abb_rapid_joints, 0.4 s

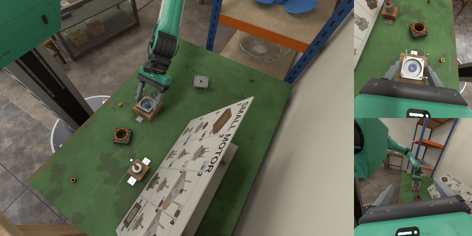R joints -26 49 44 133 -37 75 -82, 323 -309 329, 14 99 -7, 90 -10 42, 110. L joints 78 50 -106 114 -84 36 -37, 487 98 45, 0 -63 -77, -100 0 0, 70. Torso joints 637. Base. Camera 795 -177 617, -27 42 -87, 84 54 0
T_ROB_R: MoveAbsJ [-26.2,48.6,43.8,132.5,-36.9,75.2,-81.9], vmax, fine, tool0;
T_ROB_R: g_MoveTo 110.0;
T_ROB_L: MoveAbsJ [77.9,50.0,-105.5,113.6,-84.2,36.0,-37.2], vmax, fine, tool0;
T_ROB_L: g_MoveTo 70.3;
Set_torso [637.3];
Set_base [0.0,0.0,0.0];

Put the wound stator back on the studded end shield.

T_ROB_L: MoveAbsJ [83.6,51.9,-102.6,118.0,-81.7,40.9,-32.6], vmax, fine, tool0;
Set_base [-0.2,0.0,0.0];
